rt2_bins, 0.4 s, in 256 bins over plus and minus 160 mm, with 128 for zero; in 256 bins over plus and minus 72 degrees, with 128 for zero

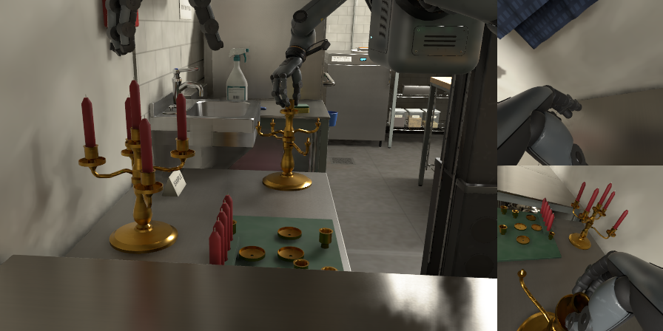R 309 -331 1061, -14 14 -98, 71 71 0, 24, tips 17 26 124, 25 67 124, 6 68 125, -14 43 56. L 460 490 1262, 0 0 -100, -82 -58 0, 96, tips 17 13 122, 29 -106 123, 6 -107 125, -18 -107 121. Base. Camera 321 1035 1280, 8 -95 -30, -100 -8 1

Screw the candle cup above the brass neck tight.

0 129 128 128 128 128 198 161 128 122 128 128 133 128 128 132 128 128 127 132 128 128 128 128 128 128 0 128 128 128 128 128 128 128 128 128 128 128 128 128 128 128
